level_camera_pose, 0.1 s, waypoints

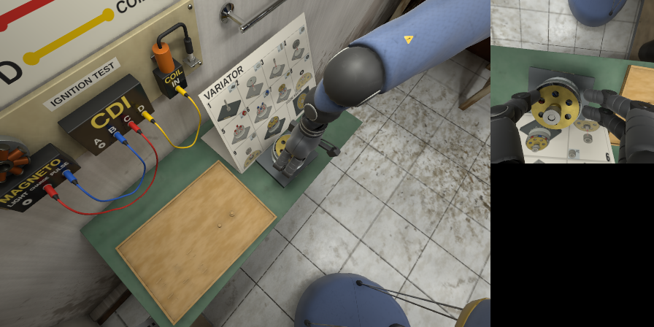R 167 655 294, 0 100 0, -64 0 -76, 74, tips 0 -69 176, 15 27 160, -15 27 160. Base. Camera 750, 3 92 39, 100 -4 0
R542664323500600500436500424074t500500500i500500500m500500500 B500500500

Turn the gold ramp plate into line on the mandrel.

R541664323499600500472499404067t500499501i500497499m500496499
